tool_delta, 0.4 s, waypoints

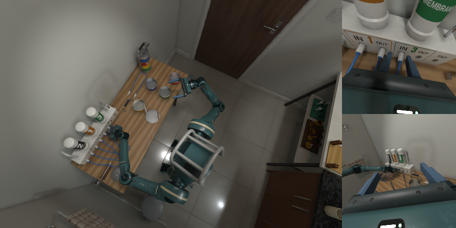R 56 991 481, -97 7 -25, -25 1 97, 110. L -448 1304 264, -74 57 37, 45 1 89, 37. Base. Camera 1375, 5 95 29, 100 -5 0

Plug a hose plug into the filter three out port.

R500500500 L502365431504498498500 B500500500
